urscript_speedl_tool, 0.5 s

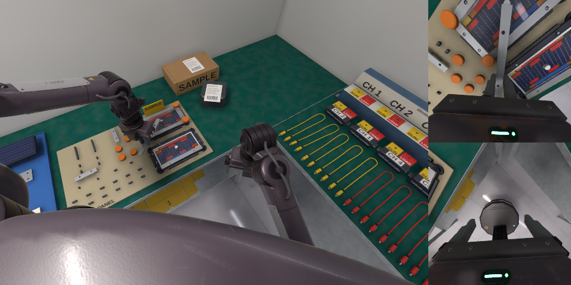R 103 578 235, 0 100 0, 98 0 -21, 110. L -280 652 403, 0 100 -1, 97 0 -25, 16. Camera 720, 0 85 52, 100 0 0

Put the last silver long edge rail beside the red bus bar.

speedl(in_tool([0.000, 0.000, 0.000, 0.00, 0.00, 0.00]), a=5) # right
rq_move(0) # right
speedl(in_tool([0.066, 0.089, 0.010, -0.01, 0.01, 1.29]), a=5) # left
rq_move(234) # left
